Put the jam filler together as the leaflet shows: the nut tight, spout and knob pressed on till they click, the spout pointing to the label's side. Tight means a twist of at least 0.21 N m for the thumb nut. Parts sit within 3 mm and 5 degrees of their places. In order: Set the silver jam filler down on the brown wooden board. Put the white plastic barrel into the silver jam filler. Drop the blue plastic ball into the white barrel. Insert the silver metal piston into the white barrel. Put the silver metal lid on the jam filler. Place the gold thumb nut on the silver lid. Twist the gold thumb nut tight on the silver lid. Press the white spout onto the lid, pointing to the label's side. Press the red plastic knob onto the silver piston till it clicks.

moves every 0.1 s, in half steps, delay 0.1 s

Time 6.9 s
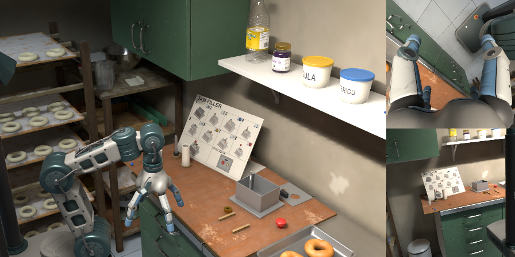C526 R468717546500600500445500584161t500407658i593500658m500593658r407500658e400674536

hold
R503486505500504500500
R505466513500510500500
R515458532500524500500
R529466554500540500500
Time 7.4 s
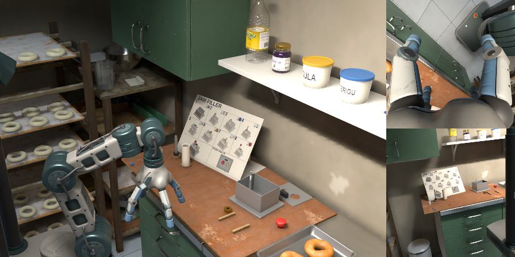C526 R469712548500600500450500586161t500407658i593500658m500593658r407500658e402674536

R536480568500552500500
R534494567500556500500
R529502560500552500500
R526508555500548500500
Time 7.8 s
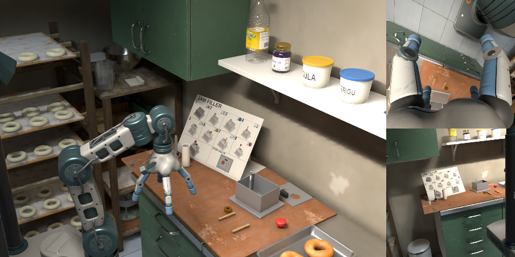C526 R476709561500600500485500599161t500407658i593500658m500593658r407500658e411673543

R525510553500542500500
R523510551500536500500
R523510544502526500500
R520510537502518499500
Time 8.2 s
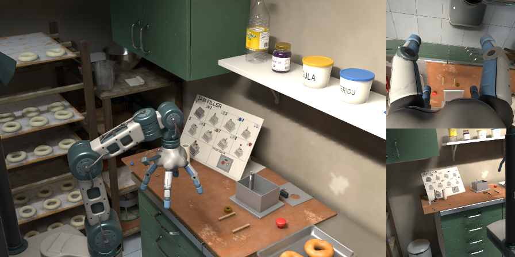C526 R481711572500600499514501599161t500407658i593500658m500593658r407500658e417672550

R513506525500510498500
hold
hold
hold
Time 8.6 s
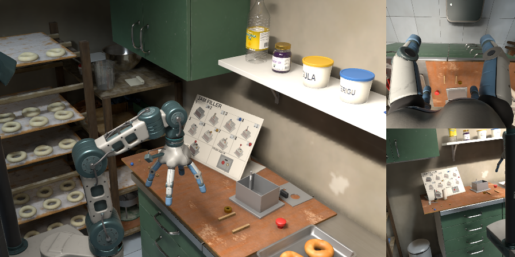C526 R483712576500600500520500598161t500407658i593500658m500593658r407500658e420672553

hold
hold
R500490500e500488498
R500472500e502472499
R500456500e502460500
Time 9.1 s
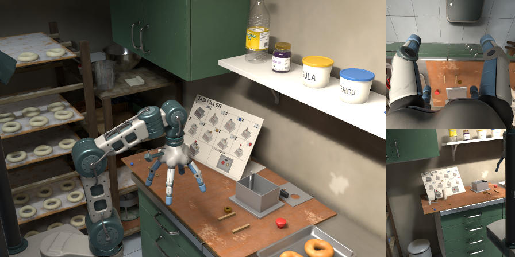C526 R483710576500600500520500598161t500407658i593500658m500593658r407500658e420671552

R500448500e504456501
R500448500e504456501
R500454500e502456500
R500464500e498456500
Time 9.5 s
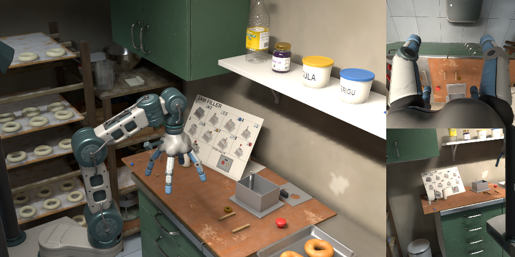C526 R483699576500600500520500598161t500407658i593500658m500593658r407500658e420662552

R500478500e496464499
hold
hold
hold
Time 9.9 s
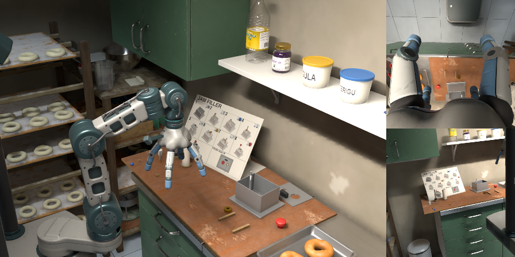C526 R483696576500600500520500598161t500407658i593500658m500593658r407500658e420655552

hold
hold
B504500502
B517500508
B532500515
